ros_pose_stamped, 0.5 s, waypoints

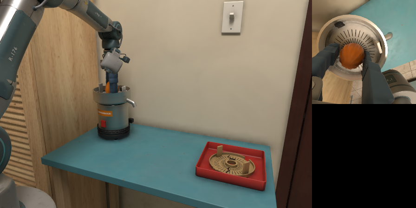R 639 -25 210, 1 0 -100, -78 -63 -1, 63. Camera -249 -461 439, 92 26 -28, 27 -96 0
pose: {position: {x: 0.6385, y: -0.0251, z: 0.2103}, orientation: {x: -0.903, y: 0.430, z: -0.004, w: 0.002}}
gripper: {position: 0.0627}

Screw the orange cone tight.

pose: {position: {x: 0.6371, y: -0.0272, z: 0.2177}, orientation: {x: -0.898, y: 0.441, z: -0.003, w: 0.001}}
gripper: {position: 0.0689}
